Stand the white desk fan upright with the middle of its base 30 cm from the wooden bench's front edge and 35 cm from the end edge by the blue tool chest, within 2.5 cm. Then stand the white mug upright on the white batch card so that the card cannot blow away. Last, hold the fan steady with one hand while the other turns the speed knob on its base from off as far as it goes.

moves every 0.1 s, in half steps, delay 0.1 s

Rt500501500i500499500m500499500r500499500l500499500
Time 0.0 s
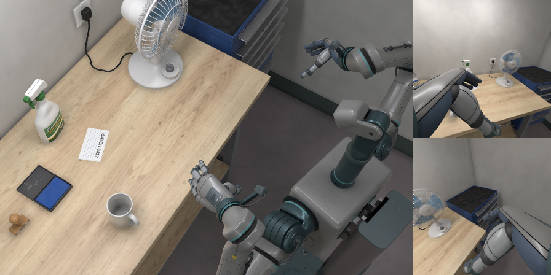C559 R586781487433574506521511597093t515490622i521603619m504605623r487605619l472601598e675790498 L521788394520573566587518453093t515510622i521397619m504395623r487394619l472398598e524837314

R492508506500500503500t500512500i500490503m500488500r500488500l500492504
R478518517501498504500t500511502i500495502m500497501r500494500l500496502
R461532532503496508500t500504500m500496500l500498501
R445544545503496511500t500503500i500497501m500496500r500497499l500497502
R433556555503496514500t500500499i500496501m500497499r500496500
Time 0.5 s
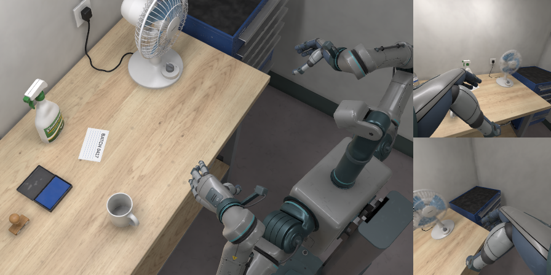C559 R578787493429570506518510598084t515499623i521597621m504598623r487598620l472597601e673795502 L521788394520573566587518453093t515510622i521397619m504395623r487394619l472398598e524837314

R422564563504496518500t500502499i500496501m500497499r500496500
R416570566506494520500t500504500i500497501m500499500
R417570567504494518500t501521499i499489501m500493500
R416572569504494518500t500502500i500499500m500499500
R415570568506494520500t500496500i500502500m500499500e476538522
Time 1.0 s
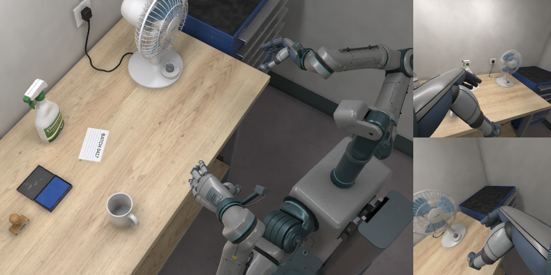C559 R555805511418558504511509599062t515512622i521587623m504592623r488594619l472593603e670805508 L521788395520573566587518453093t515510622i521397619m504395623r487394619l472398598e524837314

R415572568506494520500e466542523
R416572569506494520500e463536520
R416572569506494520500
R415572570506494520500
R413572569506494520500
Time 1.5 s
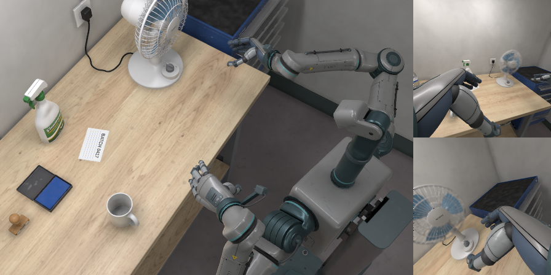C559 R531823529409542501503506600076t515502622i521593622m504593623r487594619l472593603e659814513 L521788394520573566587518453093t515510622i521397619m504395623r487394619l472398598e524837314

R412574570503494520500
R415574570503496520500e431550514
R416572569506496520500e424558507
R423564562506496517500e424556501
R434554553504496513500e432552495
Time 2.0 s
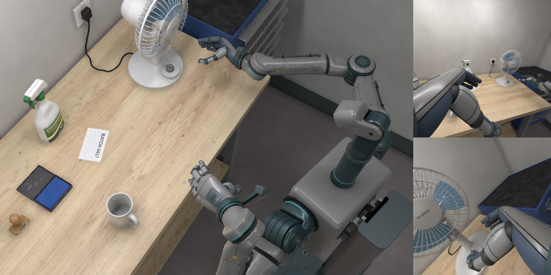C559 R507842547403526497497502600076t515502622i521593622m504593623r487594619l472593603e640827515 L521788395520573566587518453093t515510622i521397619m504395623r487394619l472398598e524837314

R450542543503498511500e443542492
R464530532503500508500e459534491
R479516519503500506500e473522493
R493506507
hold
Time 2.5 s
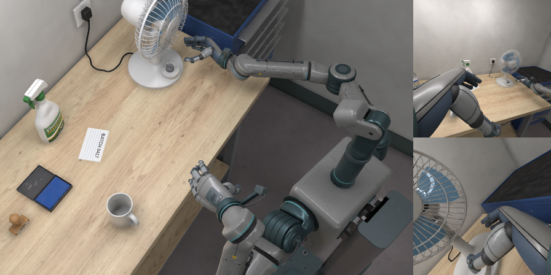C559 R498848554402519495495500600076t515502622i521593622m504593623r487594619l472593603e630835514 L521788395520573566587518453093t515510622i521397619m504395623r487394619l472398598e524837314

hold
R496500501t500501499i500499500m500499500r500499500l501499500
R480504500500502503500t500512500i500488501m500488500r500488500l501490503
R460510498500504506500i500489501l501491503
R439516496500508508500m500488500r500489500l500494502
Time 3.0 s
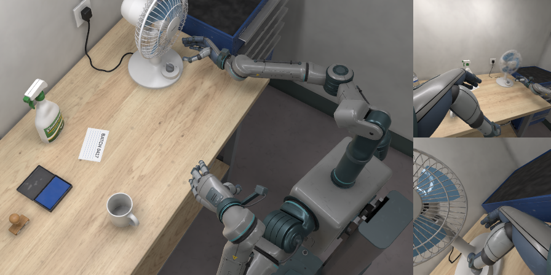C559 R492849554401516497497500600056t515512622i521583623m504583623r488584620l473585605e626837512 L521788395520573566587518453093t515510622i521397619m504395623r487394619l472398598e524837314

R428516497499508510500t500506500i500495500m500495500r500496500l500494502
R433516497499506507500m500496500r500495500l500499500
R442514499500502506500t500503500i500496500r500497500l500499500
R452510501t500504499i500495500m500496499l500498501
R456508502500496503500t500500499i500498500m500499500
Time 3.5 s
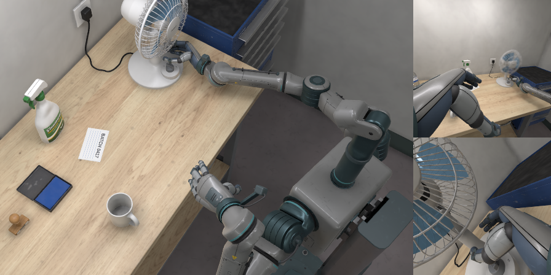C559 R477853554401511500500500600045t515517622i521578623m504577623r488579620l472582606e606842503 L521788395520573566587518453093t515510622i521397619m504395623r487394619l472398598e524837314

R460506503500494500500t501508498i500495499m500497499
R467508502500494500500t500499500i500501500m500501500
R482502502500496500500
hold
hold
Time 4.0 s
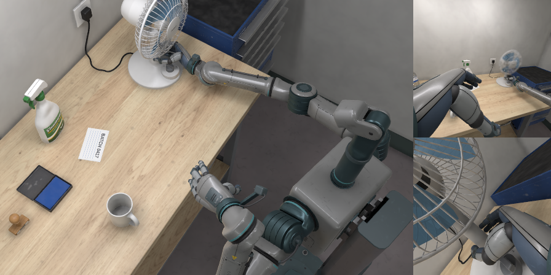C559 R470854554401511495495500600044t515518622i521577623m504577622r488579620l472580607e597842497 L521788394520573566587518453093t515510622i521397619m504395623r487394619l472398598e524837314

hold
R499500499t500504500i500494500m500496500r500495500l500495501
R497500497
R497500497t500504500i500494500m500496500r500494500l500495501
Rt500504500i500494500m500496500r500494500l500494500
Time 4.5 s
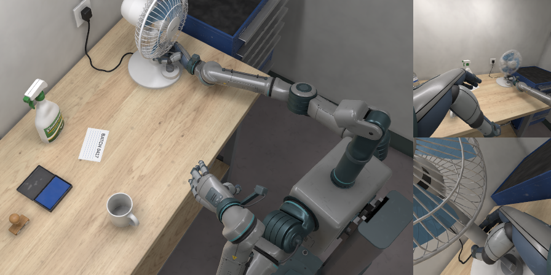C559 R470854554401511496495500600036t515521622i521572623m504573622r488574620l472575608e597842497 L521788394520573566587518453093t515510622i521397619m504395623r487394619l472398598e524837314

Ri500494500m500496500r500494500
Rt500504500i500498500m500496500r500499500l500495500
R500500497t500504500m500496500l500493500
Rt500499500m500496500
Rt500507498i500491498m500498499r500497499
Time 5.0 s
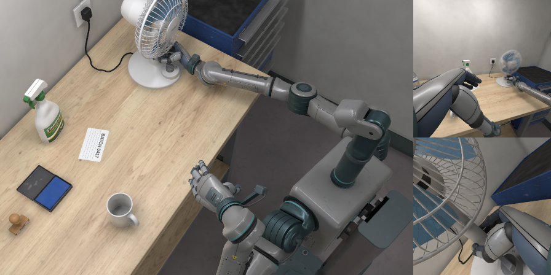C559 R470854554401511496496500600031t515524622i521570623m504570623r487572620l472566608e597842497 L521788395520573566587518453093t515510622i521397619m504395623r487394619l472398598e524837314

Rt502523492i499482496m500494498r500494499l500499500
Rt504537483i499475493m500490496r500494499
Rt505539481i499474492m500489496r500494499
Ri499473492m501488496l499498500
Rr501493498
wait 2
R498498487
R498496473t505538481r500495499
